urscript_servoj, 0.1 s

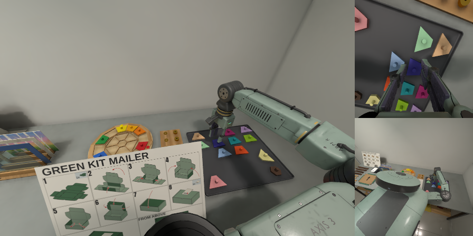R joints 71 104 -85 107 105 -91 93, 680 -131 884, 0 1 -100, 83 56 0, 34. Torso joints 609. Base. Camera 240 11 1349, 76 10 -64, 12 -99 0
servoj([1.2459, 1.8083, -1.4795, 1.8723, 1.8288, -1.5816, 1.6173])
rq_move(182)
set_torso([0.609])
set_base([0.000, 0.000, 0.0000])

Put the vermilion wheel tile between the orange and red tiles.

servoj([1.3318, 1.7877, -1.4801, 1.8349, 1.7995, -1.5995, 1.3283])
